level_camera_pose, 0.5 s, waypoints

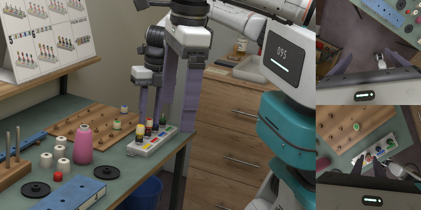R 39 613 1472, 0 100 0, 93 0 37, 35. L 73 354 908, 0 100 0, -23 0 97, 128. Camera 696, 4 36 93, 99 -11 0
R510653618500600500593500537035 L518588477500600500477500597128

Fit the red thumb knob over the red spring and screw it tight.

R510653618500600500510500599035
